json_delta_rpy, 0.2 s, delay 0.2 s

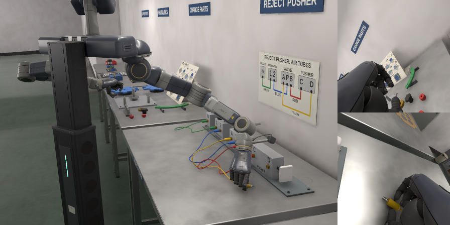R 112 -699 -5, 0 0 -100, -93 -37 0, 10, tips 17 29 106, 18 64 107, 6 44 74, -10 41 66, -21 39 60. L 450 320 192, 61 0 -79, -75 31 -58, 11, tips 17 -29 106, 17 -65 107, 6 -43 74, -10 -40 66, -22 -39 60. Base. Camera -1034 -1298 631, 74 62 -25, 63 -77 -4

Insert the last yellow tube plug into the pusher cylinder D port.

{"right": {"grip": 0.03, "thumb": {"thumb_x": 0.0, "thumb_y": 2.6, "thumb_z": 0.5}, "index": {"index_x": 0.1, "index_y": -2.3, "index_z": 0.0}}}
